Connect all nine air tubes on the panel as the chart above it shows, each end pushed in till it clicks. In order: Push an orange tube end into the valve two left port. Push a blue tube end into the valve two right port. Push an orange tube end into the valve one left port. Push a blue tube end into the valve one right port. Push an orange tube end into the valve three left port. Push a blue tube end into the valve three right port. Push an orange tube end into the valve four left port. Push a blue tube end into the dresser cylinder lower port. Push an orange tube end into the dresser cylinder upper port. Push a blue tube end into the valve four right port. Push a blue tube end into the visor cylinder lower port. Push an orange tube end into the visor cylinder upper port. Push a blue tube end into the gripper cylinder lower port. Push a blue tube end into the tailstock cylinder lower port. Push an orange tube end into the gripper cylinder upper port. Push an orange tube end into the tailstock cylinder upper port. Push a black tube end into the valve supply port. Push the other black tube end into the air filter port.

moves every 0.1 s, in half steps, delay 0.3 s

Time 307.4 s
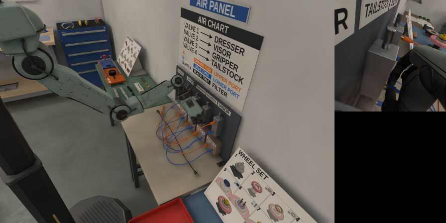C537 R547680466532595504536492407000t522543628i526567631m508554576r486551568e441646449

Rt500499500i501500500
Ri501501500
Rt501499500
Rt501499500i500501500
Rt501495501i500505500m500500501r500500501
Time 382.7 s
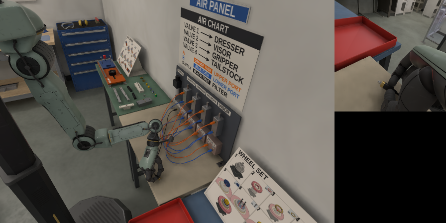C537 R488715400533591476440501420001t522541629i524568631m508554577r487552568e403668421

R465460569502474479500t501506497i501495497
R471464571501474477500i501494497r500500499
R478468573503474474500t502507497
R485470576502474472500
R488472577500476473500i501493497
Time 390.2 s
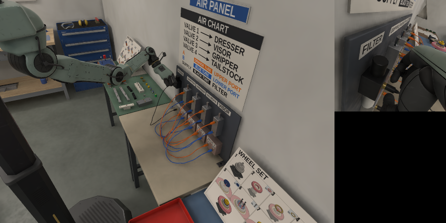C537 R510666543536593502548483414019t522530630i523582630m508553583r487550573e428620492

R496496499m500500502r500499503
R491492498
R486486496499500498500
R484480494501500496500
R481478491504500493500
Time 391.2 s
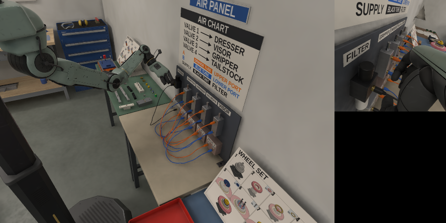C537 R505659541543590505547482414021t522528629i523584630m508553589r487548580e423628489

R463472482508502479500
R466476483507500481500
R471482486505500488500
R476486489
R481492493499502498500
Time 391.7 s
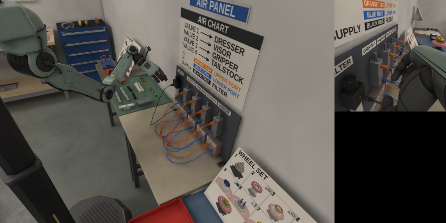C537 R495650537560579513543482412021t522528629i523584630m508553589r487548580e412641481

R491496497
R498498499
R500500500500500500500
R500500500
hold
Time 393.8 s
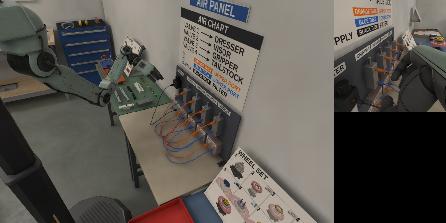C537 R490647534563576514542481411021t522528629i523584630m508553589r487548580e408645478

done
